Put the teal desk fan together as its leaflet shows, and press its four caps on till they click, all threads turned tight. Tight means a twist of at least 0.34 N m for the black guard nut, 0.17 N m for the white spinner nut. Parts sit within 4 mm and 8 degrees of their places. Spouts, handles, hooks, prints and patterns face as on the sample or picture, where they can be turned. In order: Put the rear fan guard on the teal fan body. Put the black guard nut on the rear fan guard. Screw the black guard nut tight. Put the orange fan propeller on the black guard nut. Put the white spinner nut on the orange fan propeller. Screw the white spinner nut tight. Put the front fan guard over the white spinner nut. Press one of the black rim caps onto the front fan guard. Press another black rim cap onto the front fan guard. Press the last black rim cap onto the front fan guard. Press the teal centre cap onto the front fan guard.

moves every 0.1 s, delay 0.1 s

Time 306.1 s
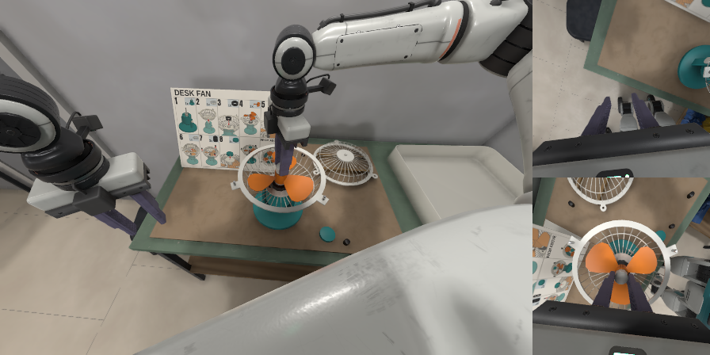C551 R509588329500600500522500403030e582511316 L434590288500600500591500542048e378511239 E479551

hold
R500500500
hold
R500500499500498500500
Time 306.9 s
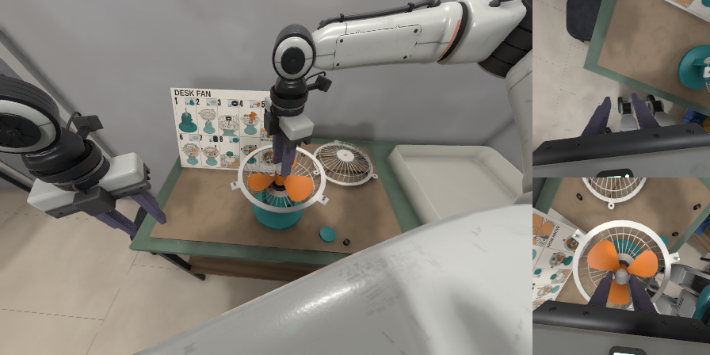C551 R509588329500600500546500411039e582511316 L434590288500600500591500542048e378511239 E479551

R500500500500442499500e500504501
R500501500500442500500
R500500500500442500500
R500500500500441500500e500503501
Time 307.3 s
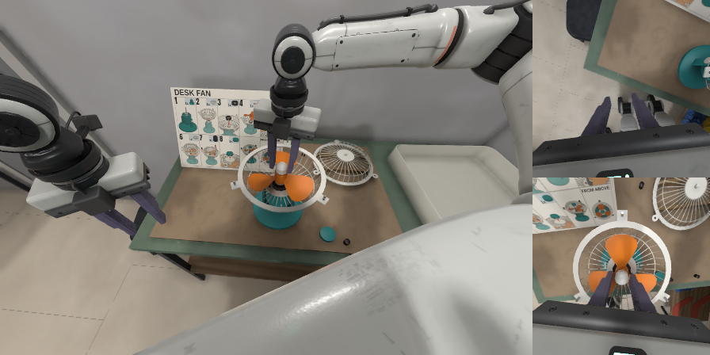C551 R509588329500600500597500477039e583513317 L434590288500600500591500542048e378511239 E479551

R500500500500441500500
R500500500500441500500
R500500500500441499500e500504501
R500500500500441499500
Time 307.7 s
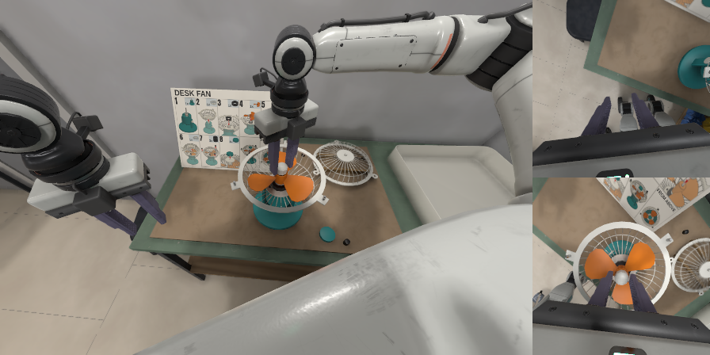C551 R509588329500600500579500561039e583516317 L434590288500600500591500542048e378511239 E479551

R500500500500441500500
R500500500500441500500e502503500
R501500500500441500500
R500500500500441500500
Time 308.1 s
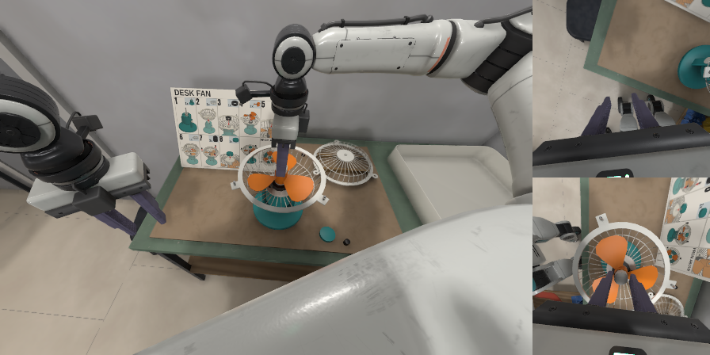C551 R509588329500600500503500600039e583518317 L434590288500600500591500542048e378511238 E479551

R500500500500442500500e498503501
R500500500500441500500
R500500500500441500500
R500501500500441500500e501502500
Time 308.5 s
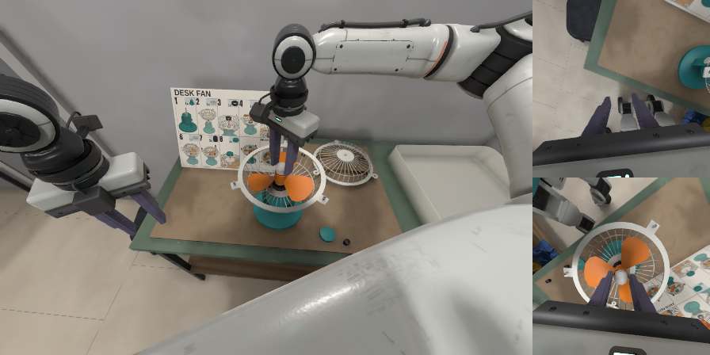C551 R509588329500600500424500565039e583519318 L434590288500600500591500542048e378511239 E479551

R500500500500441500500
R500500500500441500500
R500500500500441500500e501502500
R500500500500442500500
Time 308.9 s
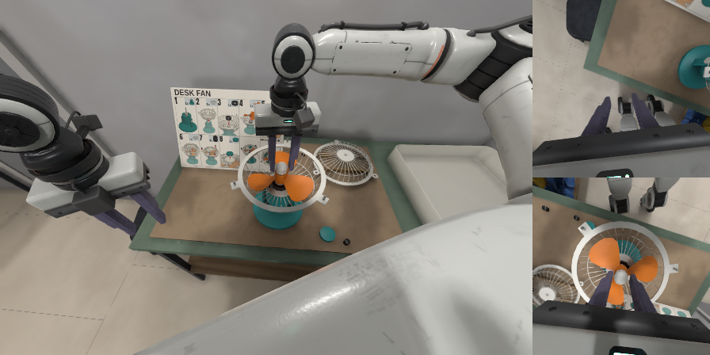C551 R509588329500600500402500483039e583521318 L434590288500600500591500542048e378511239 E479551

R499499500500441500500
R500500500500443500500
R500500501500454500500e501500500
R500500500500467500461
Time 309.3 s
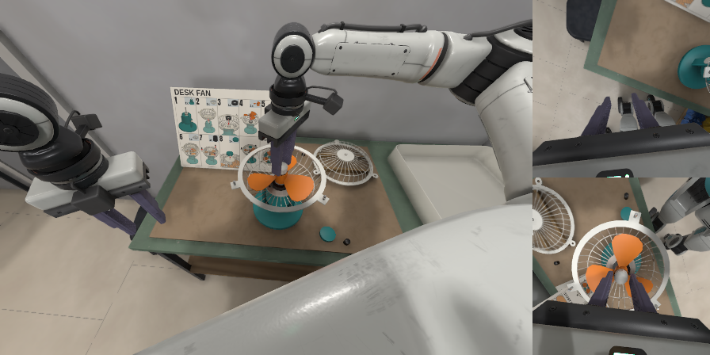C551 R509587329500600500441500419039e583522318 L434589288500600500591500542048e378511238 E479551

R500500500500482500500
R500501500500494500500
R500500500
hold
